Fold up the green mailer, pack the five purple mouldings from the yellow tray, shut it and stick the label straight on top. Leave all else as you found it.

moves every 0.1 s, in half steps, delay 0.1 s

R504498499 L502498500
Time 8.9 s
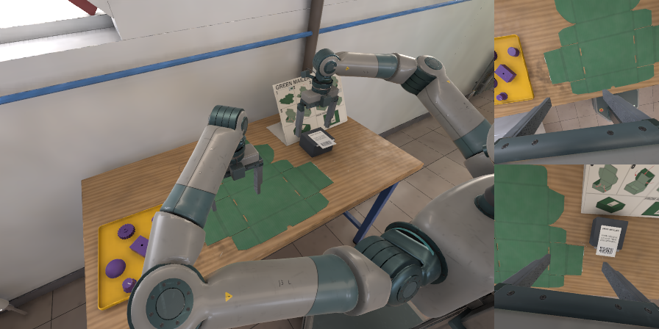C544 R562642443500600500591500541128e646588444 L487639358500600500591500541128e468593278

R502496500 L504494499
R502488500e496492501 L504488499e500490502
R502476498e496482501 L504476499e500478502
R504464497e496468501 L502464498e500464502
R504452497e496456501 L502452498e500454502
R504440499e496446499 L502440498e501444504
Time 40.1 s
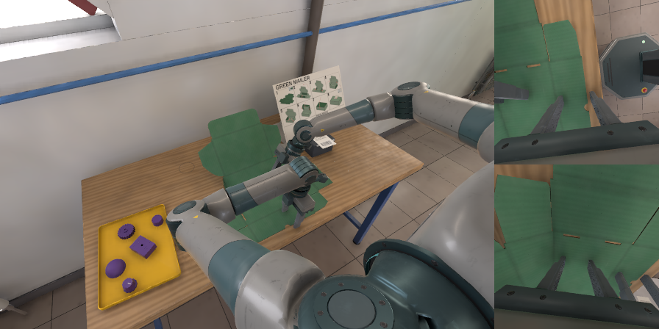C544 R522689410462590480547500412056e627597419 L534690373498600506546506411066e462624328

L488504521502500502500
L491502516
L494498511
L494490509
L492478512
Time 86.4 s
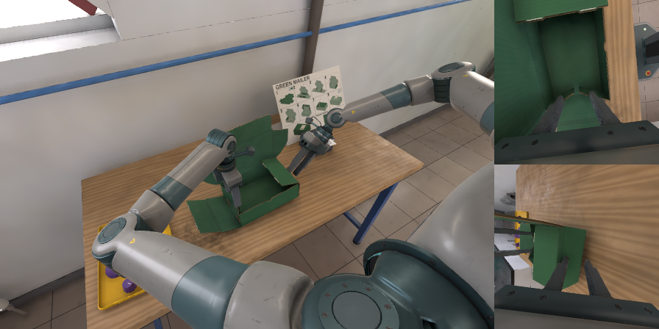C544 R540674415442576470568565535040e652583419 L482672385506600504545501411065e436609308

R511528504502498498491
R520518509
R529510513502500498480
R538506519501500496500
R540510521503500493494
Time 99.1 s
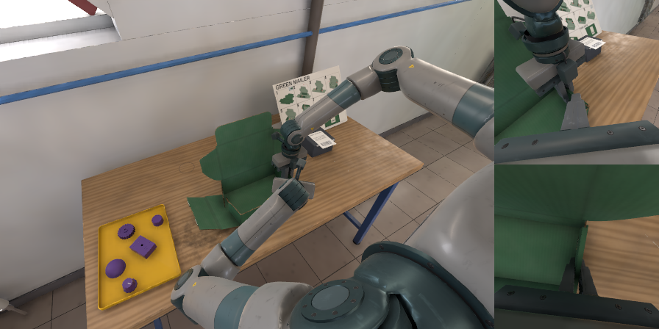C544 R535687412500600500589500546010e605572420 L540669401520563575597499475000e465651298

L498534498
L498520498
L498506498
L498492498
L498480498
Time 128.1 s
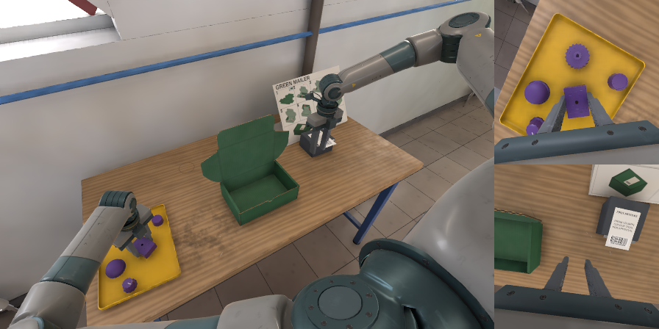C544 R567657431501600500589499546041e643552420 L404689347489599506547500588050e420603260

L513396506
L543372525500506500500
L581390544500514498500
L616426566500520498500e502498567
L636454579500524500500e508508588
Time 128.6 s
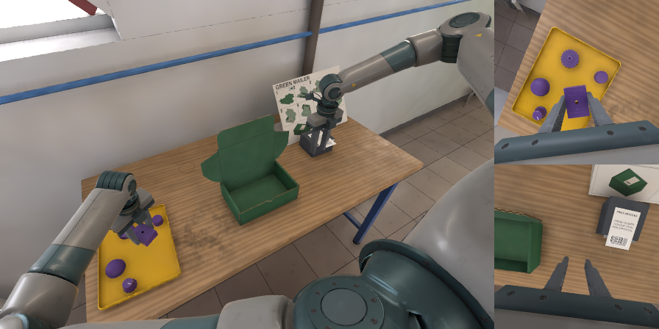C544 R567657430501600500589499546041e643552420 L411671351489599507550500587050e419598260

L646470585500526500500
L650476588500526500500
L652480588500526500500
L652480586500526500500
L652482586500526500500
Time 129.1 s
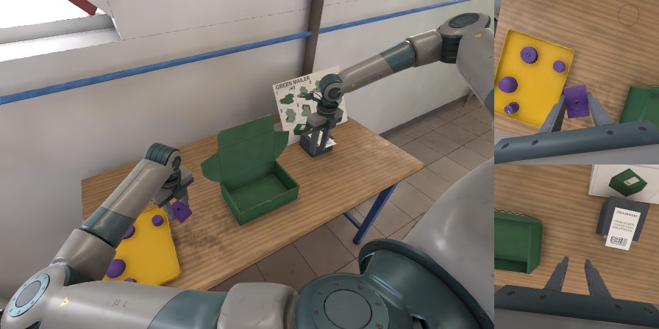C544 R567657431501600500589499546041e643552420 L439666368490599508564500577050e422601279

L652480588500526500500e550514629
L652482588500526498500
L650482588500526498500
L650482588500526498500
L652482586502526500500
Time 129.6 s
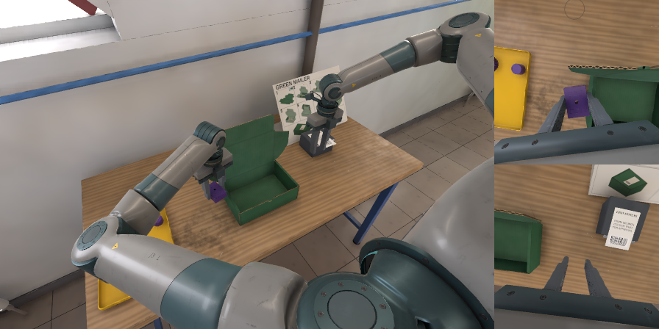C544 R567657431501600500589499546041e643552420 L469663386492599509577500564050e431605303

L652480586502526500500e589498628
L648484587502526500500
L630504586502524500500
L604524580502520500500
L567528557
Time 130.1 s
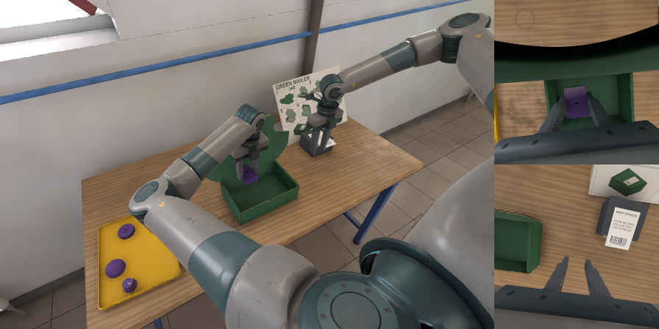C544 R567657431500600500589500546041e643552420 L497661404494599510587500550050e448605328

L534520530
hold
hold
hold
hold
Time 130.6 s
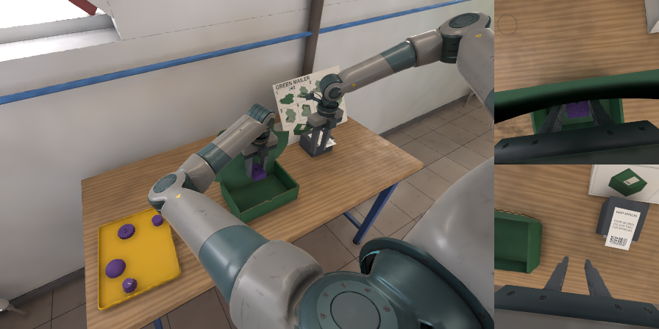C544 R567657431500600500589500546041e643552420 L503664410494599511588500547050e456607334

hold
hold
L499498496
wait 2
L497540494498500500500
L497580492
L497610492
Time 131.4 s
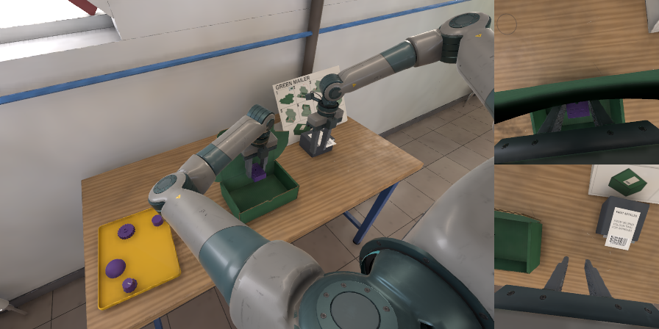C544 R567657431500600500589500546041e643552420 L503667409494599511588500547050e456607334

L497610494e516548487
L497590496
L499568496
L500544498
L500526498
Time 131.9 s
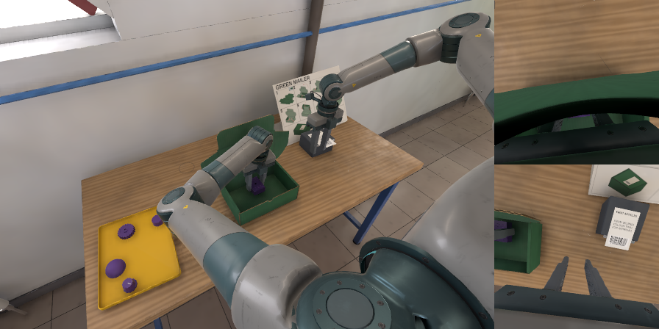C544 R567657431500600500589500546041e643552420 L503686409494599510588500547050e458616332

L500512498
L500504498500502502512
hold
hold
L500498498500500500500
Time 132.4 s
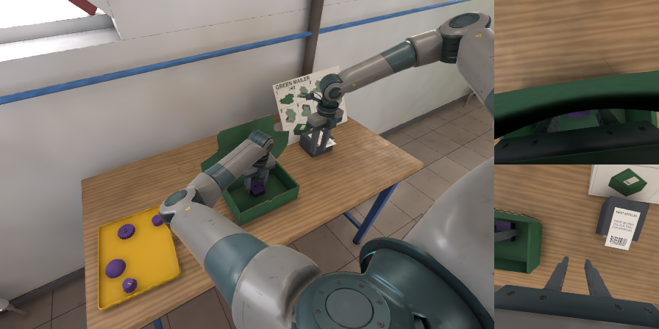C544 R567657431500600500589500546041e643552420 L503688409494599510589501546062e459618331

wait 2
L502446491
L505392485
L505344481
L497334472e465424510
L463360454500498500500e444432484
